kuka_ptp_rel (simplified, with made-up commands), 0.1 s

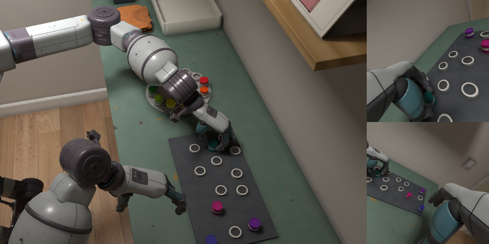R joints 99 60 -34 123 -115 101 -135, 680 -306 227, 0 0 -100, 100 0 0, 119, tips 21 -14 152, 30 130 154, 6 130 155. L joints 120 33 -85 92 58 -66 49, 886 30 40, 0 0 -100, -97 26 0, 26, tips 21 -34 153, 34 -80 154, 9 -81 155. Torso joints 280. Base. Camera 732 -805 1088, 4 67 -74, 100 -6 0

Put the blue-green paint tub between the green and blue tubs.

L: PTP_REL {A1 0.48, A2 0.01, A3 0.41, A4 0.11, A5 0.50, A6 -0.63, A7 -0.24}
L: GRIP(7.6)
L: SET_thumb({thumb_x 1.1, thumb_y -4.6, thumb_z -2.4})
L: SET_index({index_x -0.2, index_y 2.1, index_z -1.4})
L: SET_middle({middle_x 0.0, middle_y 2.1, middle_z -1.1})
